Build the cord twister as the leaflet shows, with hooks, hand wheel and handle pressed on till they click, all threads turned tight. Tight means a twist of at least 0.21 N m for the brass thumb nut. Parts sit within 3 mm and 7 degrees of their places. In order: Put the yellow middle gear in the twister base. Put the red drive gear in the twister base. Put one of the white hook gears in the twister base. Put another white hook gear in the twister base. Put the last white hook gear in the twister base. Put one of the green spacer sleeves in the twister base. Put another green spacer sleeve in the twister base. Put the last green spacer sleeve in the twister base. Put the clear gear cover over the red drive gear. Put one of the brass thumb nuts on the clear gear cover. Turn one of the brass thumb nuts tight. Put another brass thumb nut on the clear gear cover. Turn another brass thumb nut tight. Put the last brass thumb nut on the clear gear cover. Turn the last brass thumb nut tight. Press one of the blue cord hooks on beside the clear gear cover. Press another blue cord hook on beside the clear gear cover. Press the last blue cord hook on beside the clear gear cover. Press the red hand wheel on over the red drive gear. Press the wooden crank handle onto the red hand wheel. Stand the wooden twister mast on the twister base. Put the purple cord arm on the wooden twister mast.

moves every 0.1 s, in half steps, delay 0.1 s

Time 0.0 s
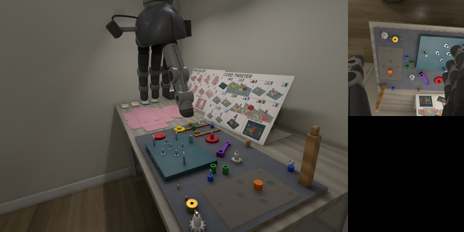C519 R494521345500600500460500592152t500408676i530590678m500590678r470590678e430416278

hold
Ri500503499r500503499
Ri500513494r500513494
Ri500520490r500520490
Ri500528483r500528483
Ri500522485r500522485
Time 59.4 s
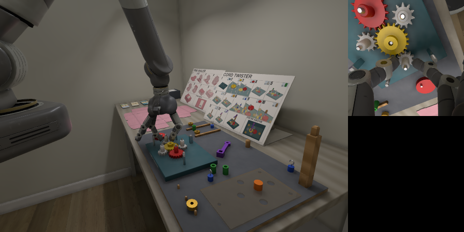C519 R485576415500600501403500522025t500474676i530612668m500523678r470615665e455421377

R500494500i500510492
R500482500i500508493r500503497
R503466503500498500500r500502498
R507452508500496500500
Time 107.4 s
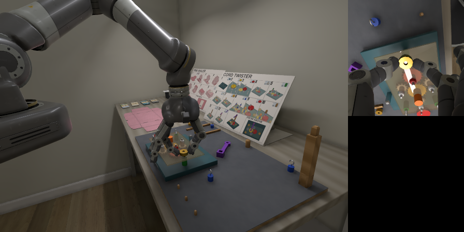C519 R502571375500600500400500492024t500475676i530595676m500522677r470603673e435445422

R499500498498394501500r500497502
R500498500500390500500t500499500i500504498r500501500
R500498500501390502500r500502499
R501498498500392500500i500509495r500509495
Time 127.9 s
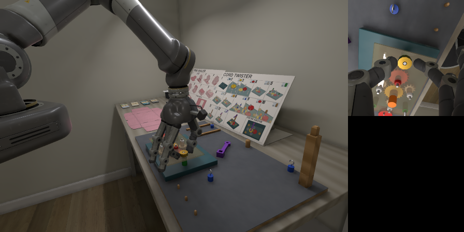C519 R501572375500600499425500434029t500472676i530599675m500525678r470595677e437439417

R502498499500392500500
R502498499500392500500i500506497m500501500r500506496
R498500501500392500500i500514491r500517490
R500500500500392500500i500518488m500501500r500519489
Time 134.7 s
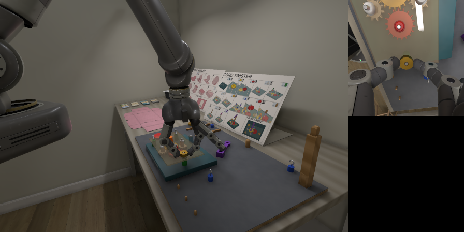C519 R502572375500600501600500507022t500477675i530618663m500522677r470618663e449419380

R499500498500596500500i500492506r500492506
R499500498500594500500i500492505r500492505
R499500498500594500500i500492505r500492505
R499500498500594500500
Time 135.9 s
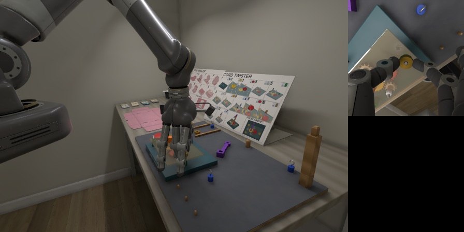C519 R501572375500600500454500411022t500476675i530598675m500521677r470595676e440433409

R499500498
hold
Rt500513496i500502499m500483494r500502499
Rt500523491i500504498m500469486r500505498
Rt500532485i500503499m500457476r500504498
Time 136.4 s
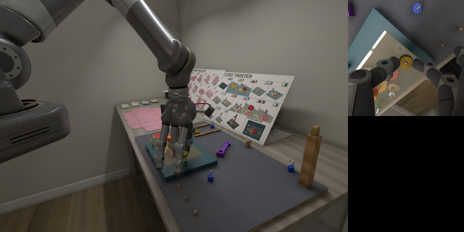C519 R501572375500600500452500412021t500476675i530596676m500521677r470595676e440434410

R499500498500508500500i500501500m500457475r500501500
R499500498500520500500t500532484i500498501m500456475r500498501
R499500498500532500500i500497501r500497501e492520523
R499500498498542501500i500497501
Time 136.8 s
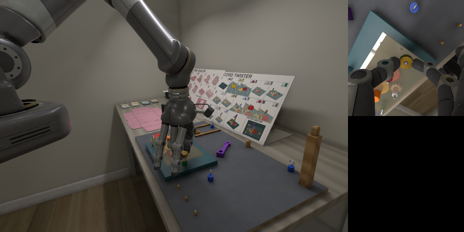C519 R501572375500600500443500418020t500477675i530597675m500521677r470597675e440434411

R499498498498550501500
R499500498500552500500
R499500498500534500500
hold
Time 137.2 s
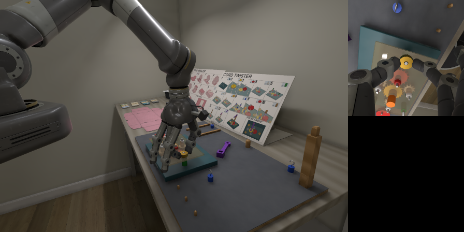C519 R502572375500600499419500442020t500478675i530595676m500521677r470595676e437440417

hold
hold
R499500496500520500500
R499500496500536500500
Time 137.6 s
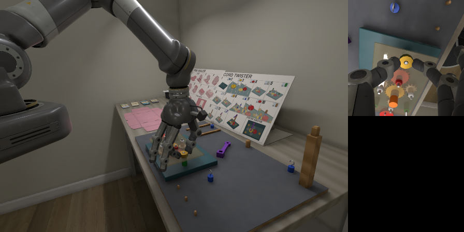C519 R501572375500600499417500445020t500478675i530595676m500521677r470595676e437441418

R501498496500528500500
hold
R502500491
hold
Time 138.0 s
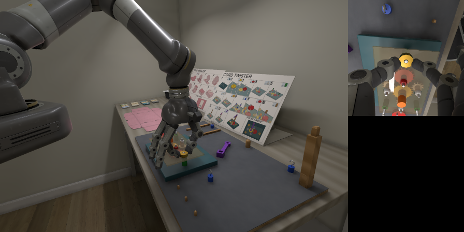C519 R501572376500600500409500459018t500478675i530595676m500520677r470595676e436443420

hold
Rt500516494m500477491
Rt500499500m500499500
Rt500499500m500501500
R500500494t500498500m500502500
Rt500498500m500503500
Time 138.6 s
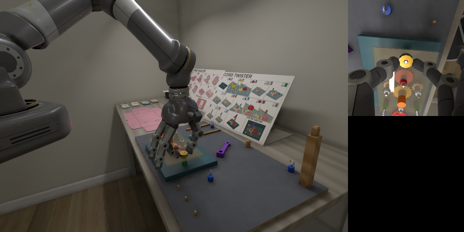C519 R501572376500600500409500459023t500475675i530595676m500522677r470595676e437443420

Rt500496500i500508496m500505500r500508496
Rt500494500i500517491m500506500r500519490
Rt500494500i500517490r500520488
Rt500495500i500516489r500516489
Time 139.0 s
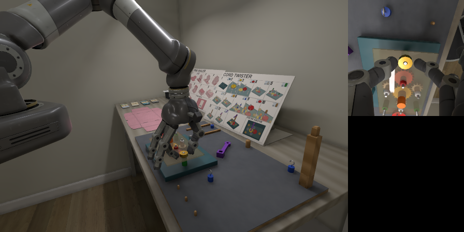C519 R501572375500600500409500459032t500472676i530602672m500527678r470604672e437443420

Rt500496500i500514490r500510492
R500494500r500509493
R500482500i500507495r500506495
R501466504500496500500t500501500
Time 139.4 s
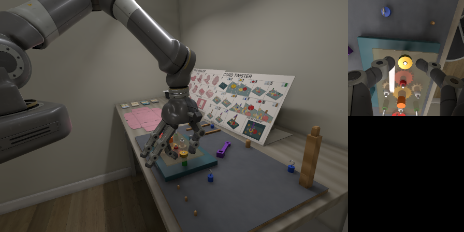C519 R501571375500600500409500459039t500467676i530622659m500529678r470621660e436443420

R502454508500488500500t500502500
R504458515500478500500i500502498r500503497
R506476521500470500500t500502500
R508492527500466500500
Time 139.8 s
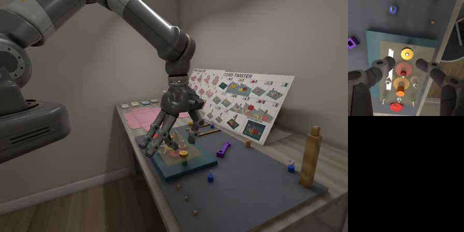C519 R502563377500600500413500451038t500467676i530623659m500529678r470622660e432437417

R508500529500464500500i500503497
R510504526500462500500
R508506527500462500500
R508504529500462500500
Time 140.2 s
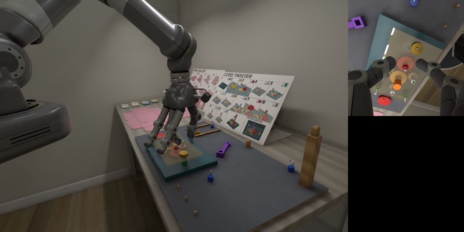C519 R504562383500600500430500429037t500469675i530622659m500529678r470622659e431434415

R508504529500462500500
R508506527500462500500
R510504526500462500500
R508504527500462500500
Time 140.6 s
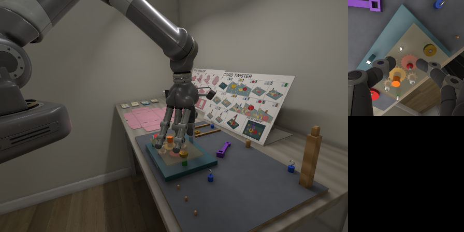C519 R505563389500600499454499411037t500469675i530622659m500529678r470622659e432433414

R508504527500462500500
R508506527500462500500
R508506529502464499500
R508504529502464499500
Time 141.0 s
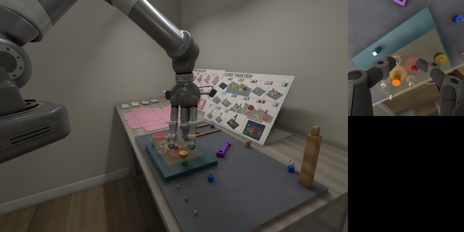C519 R507565395500600499482499402037t500469675i530622659m500529678r470622659e433432413

R508504527500462500500
R508504527500462500500
R508506527500462500500
R508504527500462500500
